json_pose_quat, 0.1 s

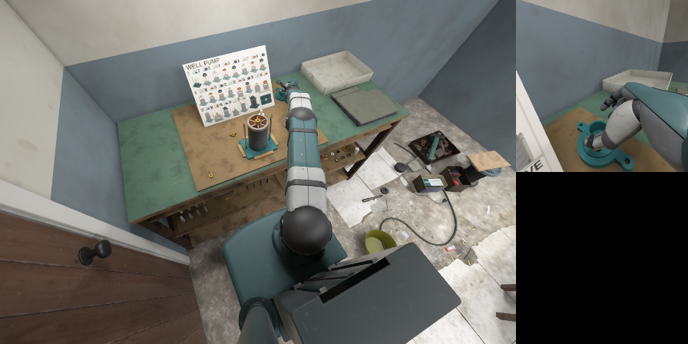R 836 -399 79, 73 14 -67, 34 -92 18, 38, tips 15 10 125, 15 83 126, 6 44 75. Base. Head -24 60. Camera 1 145 797, 46 -21 -86, -41 -91 0
{"arm": {"position": [0.836, -0.399, 0.079], "rotation": [0.011, 0.893, 0.195, 0.404], "gripper": 0.038, "thumb": [0.015, 0.010, 0.125], "index": [0.015, 0.083, 0.126], "middle": [0.006, 0.044, 0.075]}, "base": [0.000, 0.000, 0.000], "head": [-0.425, 1.042]}

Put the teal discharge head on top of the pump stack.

{"arm": {"position": [0.827, -0.399, 0.079], "rotation": [0.012, 0.894, 0.193, 0.404]}, "base": [0.010, 0.000, 0.000]}
